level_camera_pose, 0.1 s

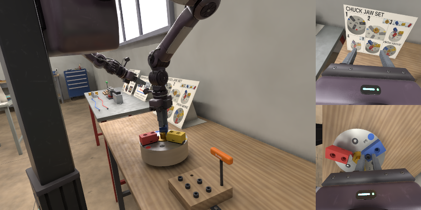R -8 310 839, 0 100 0, 62 0 79, 22. L -124 172 1238, 70 57 43, 53 0 -85, 70. Base. Camera 1232, -3 26 97, 99 10 0
R498578460500600500562500579022 L469543560570557543553500415070 B500500500

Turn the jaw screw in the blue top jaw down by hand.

R498578460500600500537500593008 L469543559
